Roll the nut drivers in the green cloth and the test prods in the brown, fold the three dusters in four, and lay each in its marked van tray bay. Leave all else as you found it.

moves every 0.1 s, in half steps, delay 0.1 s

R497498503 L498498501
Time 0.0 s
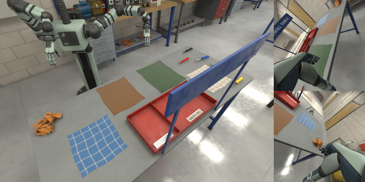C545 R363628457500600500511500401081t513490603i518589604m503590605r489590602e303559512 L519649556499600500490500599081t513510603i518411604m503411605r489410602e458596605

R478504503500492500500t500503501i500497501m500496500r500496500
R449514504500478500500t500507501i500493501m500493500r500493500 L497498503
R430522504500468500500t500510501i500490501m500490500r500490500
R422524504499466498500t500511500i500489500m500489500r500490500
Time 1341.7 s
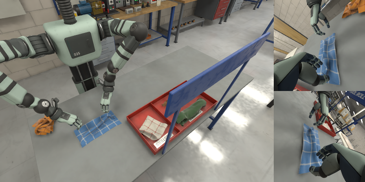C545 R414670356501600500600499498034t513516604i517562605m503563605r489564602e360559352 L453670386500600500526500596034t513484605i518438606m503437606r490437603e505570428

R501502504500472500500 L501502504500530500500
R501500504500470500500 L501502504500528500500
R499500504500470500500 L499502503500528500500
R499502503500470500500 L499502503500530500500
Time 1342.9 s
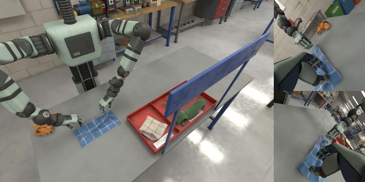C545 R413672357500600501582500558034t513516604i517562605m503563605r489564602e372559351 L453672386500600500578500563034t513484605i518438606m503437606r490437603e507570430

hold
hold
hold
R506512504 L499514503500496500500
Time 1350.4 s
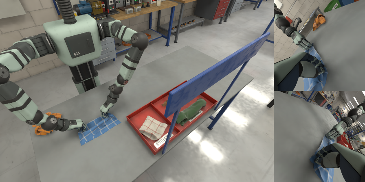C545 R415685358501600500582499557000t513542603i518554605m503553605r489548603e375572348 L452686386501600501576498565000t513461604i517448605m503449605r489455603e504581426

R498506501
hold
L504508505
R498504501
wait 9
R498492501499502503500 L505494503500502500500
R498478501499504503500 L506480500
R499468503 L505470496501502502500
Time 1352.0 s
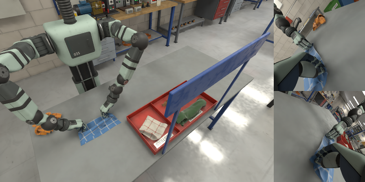C545 R415684357500600500583500556000t513541603i518554605m503553606r489549603e375570348 L452685386501600500577499564000t513461604i517448605m503449605r489455603e505579426

R499466503499502503500 L503464497499502503500
R501466497498504501500 L504466494
R506468494497504497500 L506468492495500497500
R509470489495502497500 L506470487494498496500
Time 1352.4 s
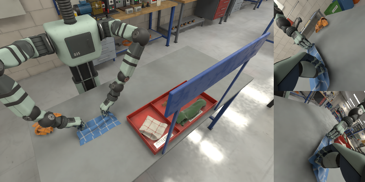C545 R416677357500600499584501554000t513541603i518554605m503553606r489549603e373563350 L453678384500600500577500563000t513461604i517448605m503449605r489455603e505574428

R509470489495500497500 L506470487495498497500
R509468489495502497500 L509470489495498497500
R507468489495502497500 L510470491497498497500
R507470489495502497500 L507470489497498497500
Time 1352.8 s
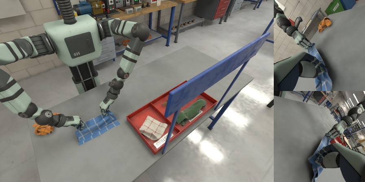C545 R418670353502600495585501553000t513541603i518554605m503553606r489549603e372557352 L455671381503600496576500565000t513461604i517448605m503449605r489455603e505568429

R507470489497502497500 L507470489495498497500
R507470489497502497500 L507470489495498497500
R507470489495502497500 L507470489495498497500
R508474487495502497500 L508472487495498497500
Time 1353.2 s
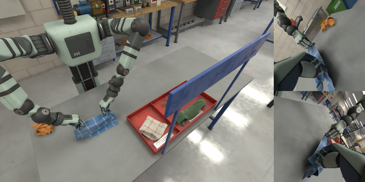C545 R419665351504600493586500552000t513541603i518554605m503553606r489549603e371554353 L456665378505600493576501566000t513461604i517448605m503449605r489455603e505564430

R509476482494502496500 L509474482494498496500
R508476480494502496500 L508478480495498497500
R506476481495502497500 L508478480495498497500
R509476482495504497500 L507476483495496497500
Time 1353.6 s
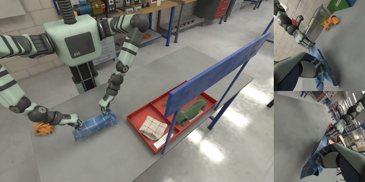C545 R421659347507599489586500550000t513541603i518554605m503553606r489549603e369550355 L458660374507599489575502567000t513461604i517448605m503449605r489455603e504560431

R509476482495504497500 L507476483495496497500e501494504
R509476482495502497500 L509476482495498497500
R509476482494502496500 L509478482495498497500
R509476482 L509476482495498497500
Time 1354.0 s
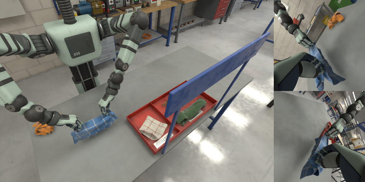C545 R423654342509598484587500548000t513541603i518554605m503553606r489549603e368547357 L460654369510598486573503568000t513461604i517448605m503449605r489455603e504557432

R506476481497504497500 L508478480495498497500
R510484478494504496500 L510484478495496497500
R511492475494502496500 L512492477495496497500
R513496475495502497500 L513496475495498497500
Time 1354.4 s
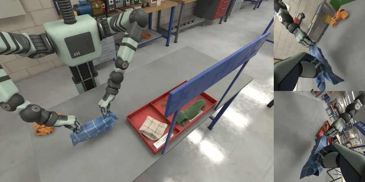C545 R425650336511598481589499546000t513541603i518554605m503553606r489549603e367547357 L462650363512598482571504570000t513461604i517448605m503449605r489455603e502556432

R513496475497504497500 L513498475495498497500
R513496475497504497500 L513496475493498498500
R511496475494502496500 L511496475493498498500
R511494475494502496500 L513496477495496497500
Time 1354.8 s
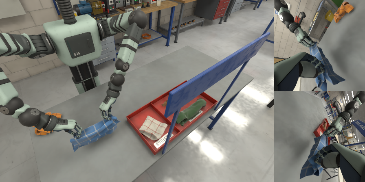C545 R428649330513597478589498545000t513541603i518554605m503553606r489549603e368549356 L465650357514597479571505571000t513461604i517448605m503449605r489455603e502557430

R511494475495502497500 L513496477495496497500
R511496475495502497500 L513496475495498497500
R513496475495502497500 L513496475495498497500
R513496475496504495500 L513496477495498497500
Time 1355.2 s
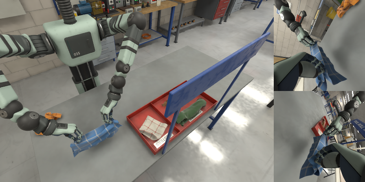C545 R430649325515596475590497544000t513541603i518554605m503553606r489549603e369550355 L468649352516596476569506572000t513461604i517448605m503449605r489455603e501559429

R513494475496504495500 L513494477495498497500
R511494475495504497500 L511494475495496497500
R512494477495502497500 L510496478495496497500
R506496487 L508498487
